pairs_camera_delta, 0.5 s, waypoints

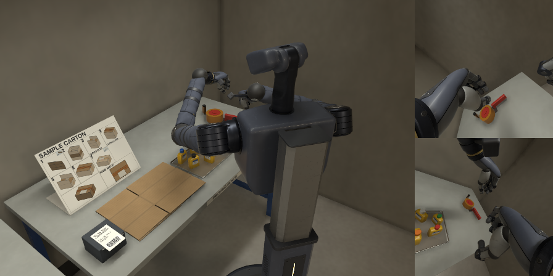R 165 -138 1651, -2 66 75, -17 -74 65, 29, tips 16 17 107, 16 78 108, 6 44 74, -10 40 66, -22 39 59. L 91 -248 1769, 29 57 77, -55 76 -35, 10, tips 15 -35 124, 21 -60 125, 4 -59 125, -12 -60 122, -28 -62 109. Base. Camera 1088, -2 -84 -54

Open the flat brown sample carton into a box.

R: position x=+0 y=+0 z=-1 rotation rx=+0.1 ry=+0.0 rz=+0.0 grip=-1 thumb thumb_x=+0 thumb_y=+0 thumb_z=+0 index index_x=+0 index_y=+0 index_z=+0 middle middle_x=+0 middle_y=+0 middle_z=+0 ring ring_x=+0 ring_y=+0 ring_z=+0 little little_x=+0 little_y=+0 little_z=+0 | L: position x=+0 y=+0 z=-1 rotation rx=+0.0 ry=-0.2 rz=-0.1 grip=+1 thumb thumb_x=+0 thumb_y=+0 thumb_z=+0 index index_x=+0 index_y=+0 index_z=+1 middle middle_x=+0 middle_y=+0 middle_z=-1 ring ring_x=+0 ring_y=+0 ring_z=+0 little little_x=+0 little_y=+0 little_z=+0 | base forward=-26 left=-4 turn_left=+18.1
